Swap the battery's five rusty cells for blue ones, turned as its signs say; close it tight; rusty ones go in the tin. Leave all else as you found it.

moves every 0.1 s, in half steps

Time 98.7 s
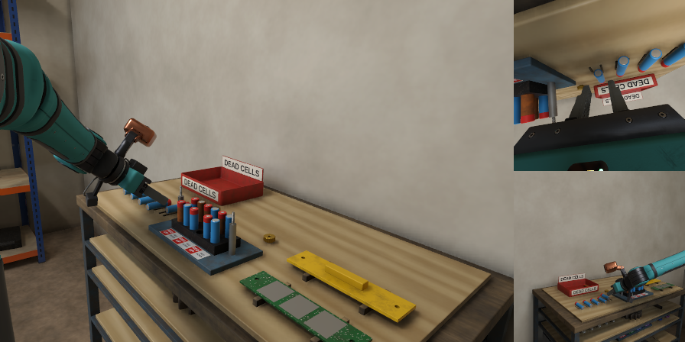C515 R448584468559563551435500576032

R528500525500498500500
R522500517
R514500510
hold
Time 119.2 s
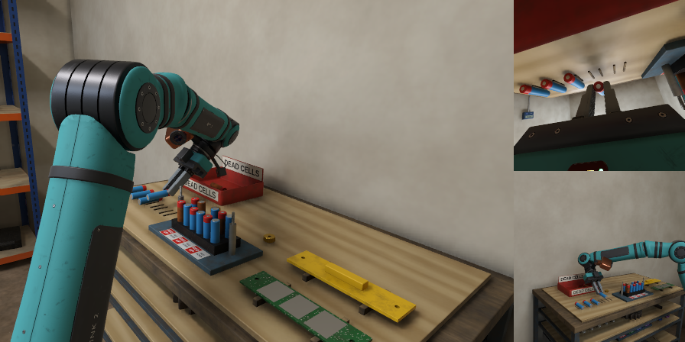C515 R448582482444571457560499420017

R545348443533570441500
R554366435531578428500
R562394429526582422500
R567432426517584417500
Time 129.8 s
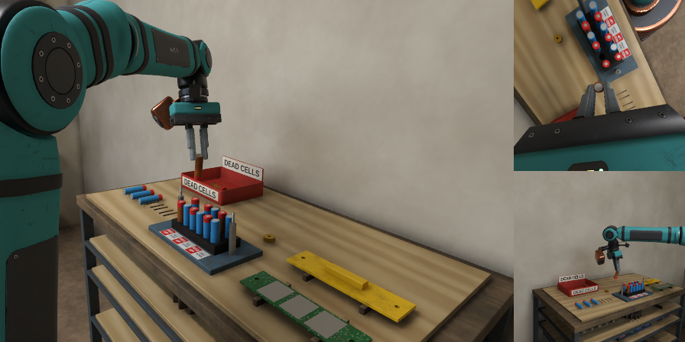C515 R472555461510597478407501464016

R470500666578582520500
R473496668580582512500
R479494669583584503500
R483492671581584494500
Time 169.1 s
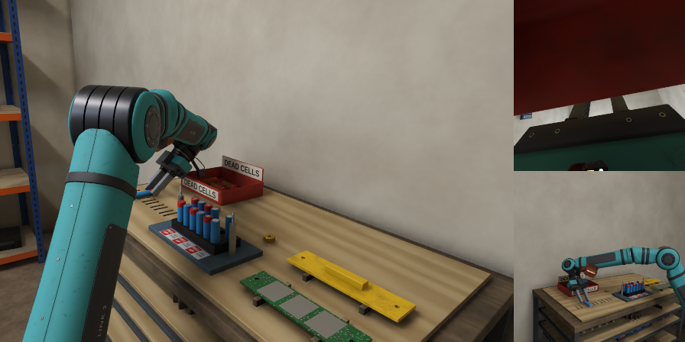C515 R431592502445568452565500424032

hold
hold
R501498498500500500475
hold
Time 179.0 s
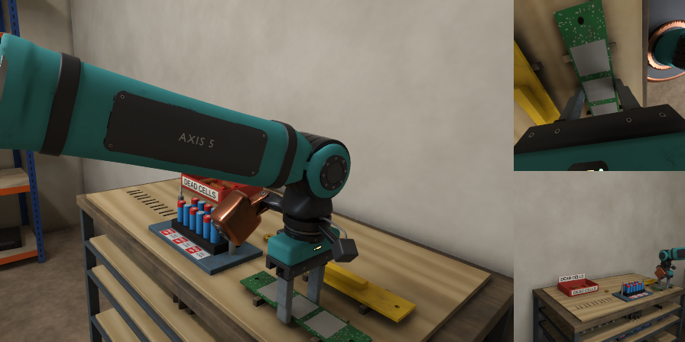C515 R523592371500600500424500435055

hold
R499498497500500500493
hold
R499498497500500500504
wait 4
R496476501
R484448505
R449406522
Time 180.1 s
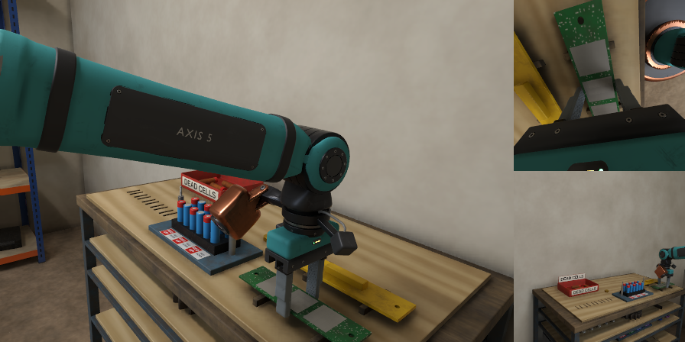C515 R523590371500600500424500435055

R410376539
R380368563
R364376582
R364406601
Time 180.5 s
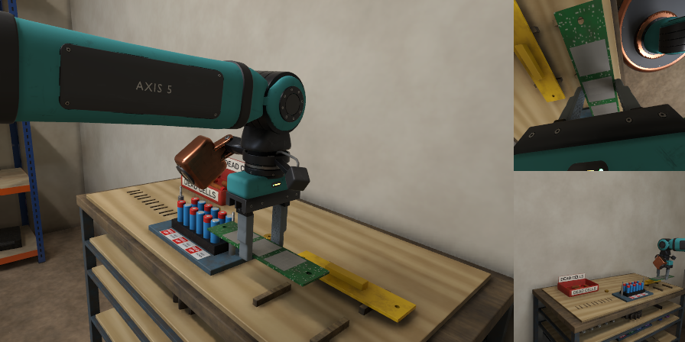C515 R506570381501600499424500435055

R370438615
R380468631
R393488649
R409500667
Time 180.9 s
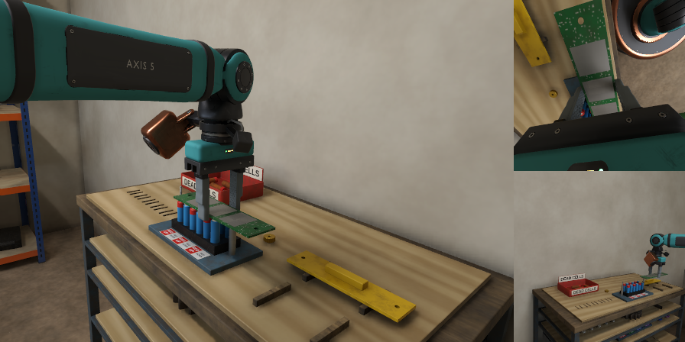C515 R488564401501600499424500435055

R428510681
R447516672
R465518648
R480514607
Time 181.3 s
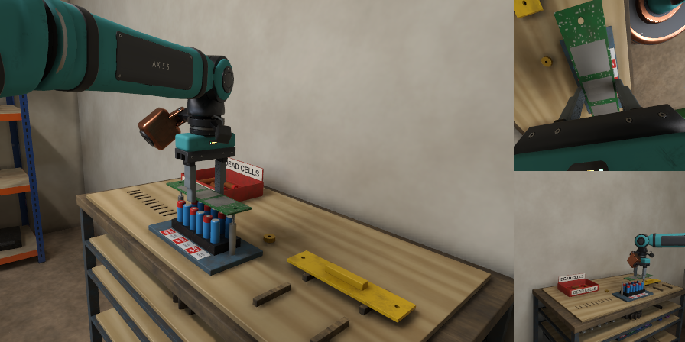C515 R480566426500600499424500435055

R489508564
R495502530502498501500
hold
hold
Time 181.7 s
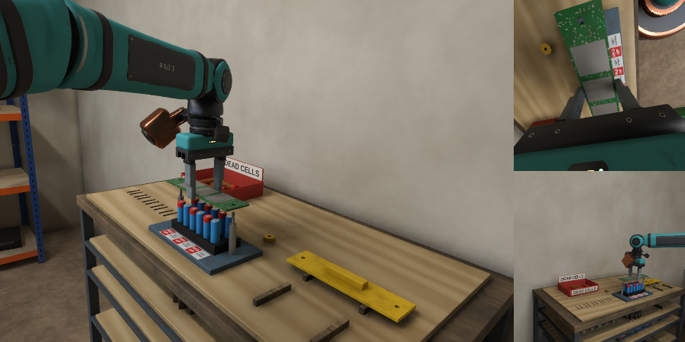C515 R479567432500600500424500434055

hold
hold
R500502500
R500506500
R500510500
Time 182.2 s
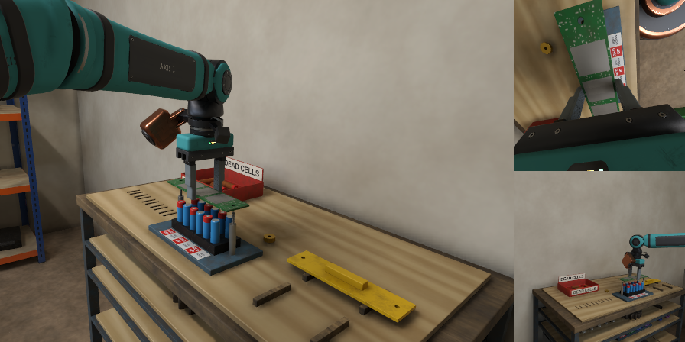C515 R479568432500600500425500434055

R499512497
R499512497
R499514497
R499514497
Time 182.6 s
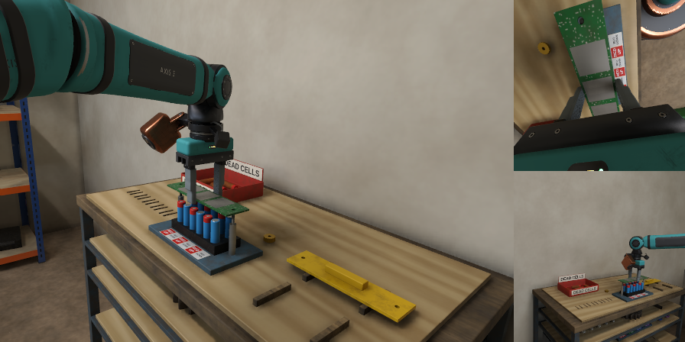C515 R479570432500600500425500434055

R501514498
R501514498
R501514498
R498514499
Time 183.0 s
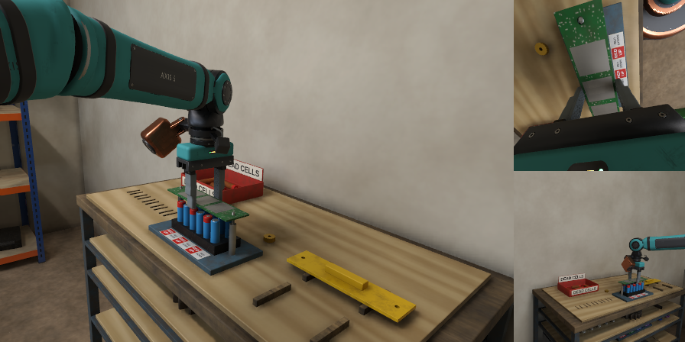C515 R479573432500600500425500434055

R498514499
R499512497
R499514497
R499510497
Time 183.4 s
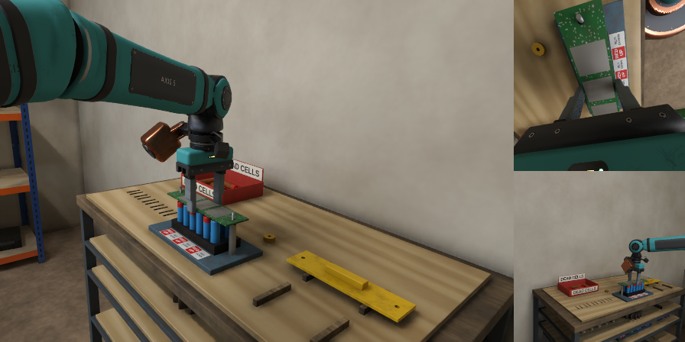C515 R479575432500600500425500434055

hold
R501502498
hold
hold
hold
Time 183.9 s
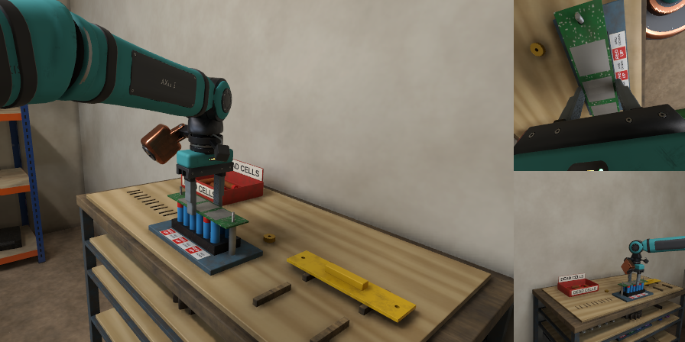C515 R479576432500600500425500434055

R498498499500500500514
hold
hold
hold
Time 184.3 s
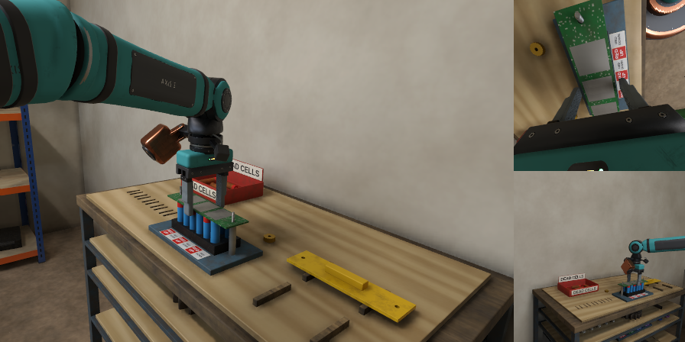C515 R479576432500600500425500434069

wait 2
R501480498
R503460497
R517434486
R537422474
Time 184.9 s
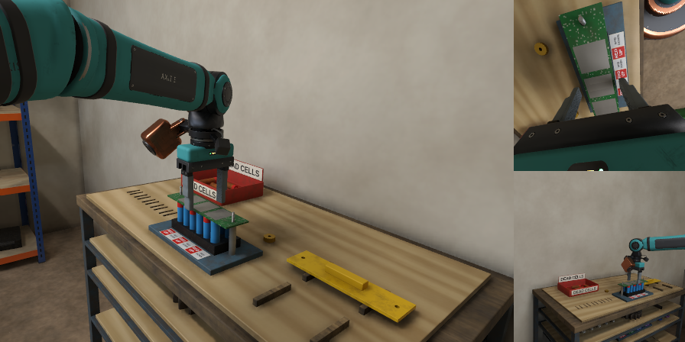C515 R480572432500600500425500434069

R574432452
R605454432500500500467
R630476417
R646488407
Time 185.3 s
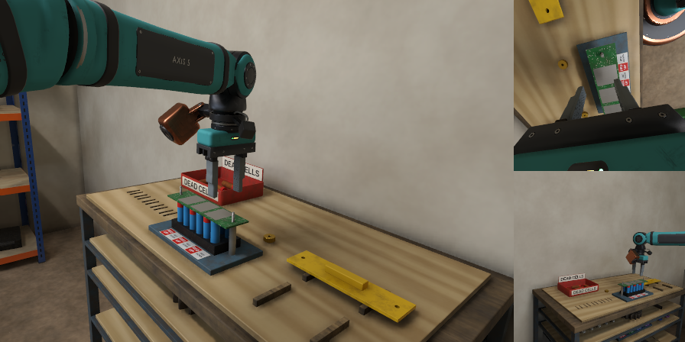C515 R493563423499600500425500434042

R653496403
R657500400
R657512400
R657528400
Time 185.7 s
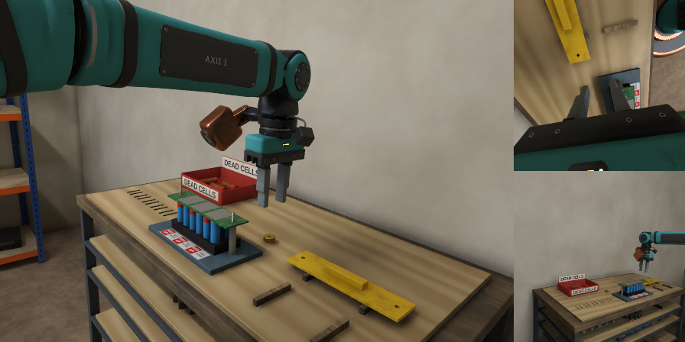C515 R516563409499600501425499434036

R656558402
R648584406
R625592419
R595582437
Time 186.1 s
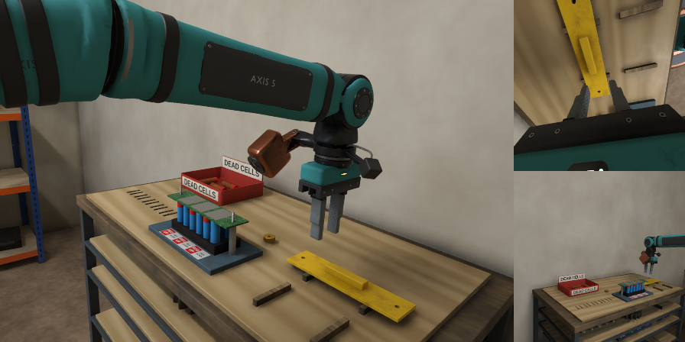C515 R539573396499600500425499434036

R559554459
R530530478
hold
hold
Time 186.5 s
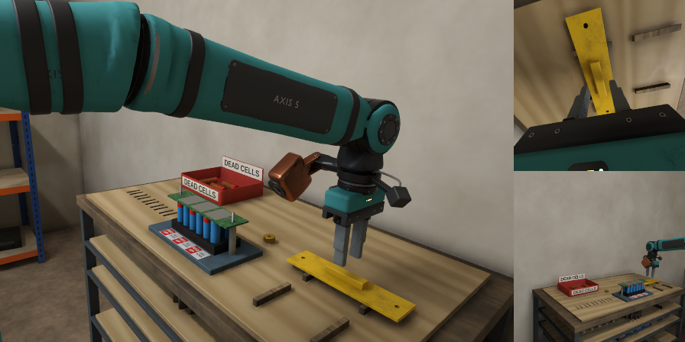C515 R546580391499600500425500434036

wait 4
R496498499
hold
hold
R496514499
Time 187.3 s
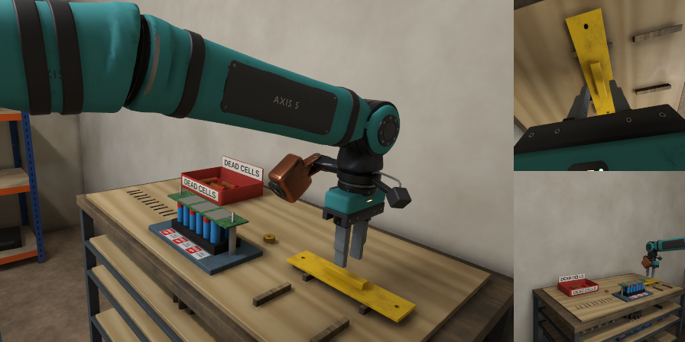C515 R546581391500600500425500434036

R496532499
R496546499
R496550499
R498536499
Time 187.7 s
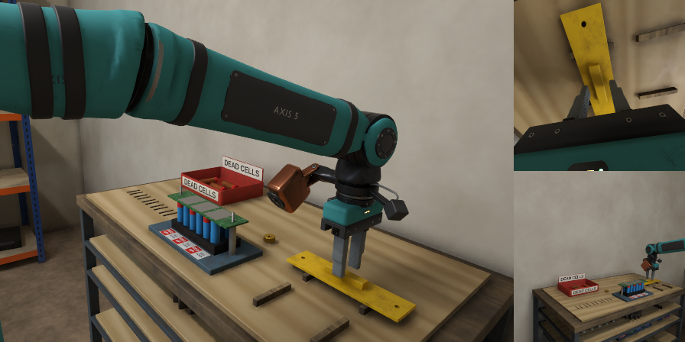C515 R546586391500600500425500434036

hold
hold
hold
R499498497501500498472
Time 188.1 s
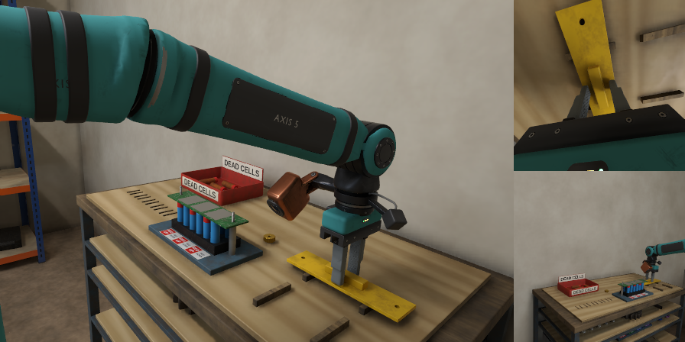C515 R546589391500600500425500434036

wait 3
R496498499500500500500
hold
hold
R496478501
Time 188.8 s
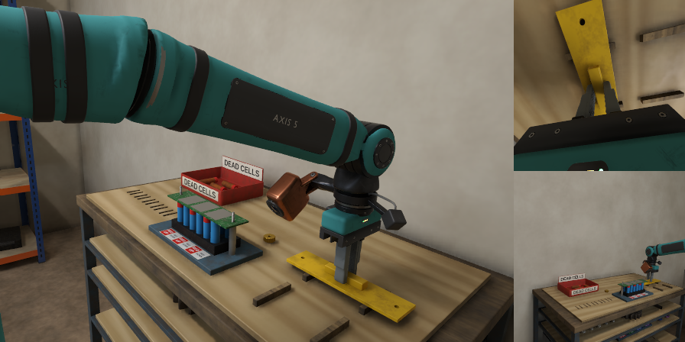C515 R546589391500600500424500434017

R491456503
R467418517
R439390534
R406378555
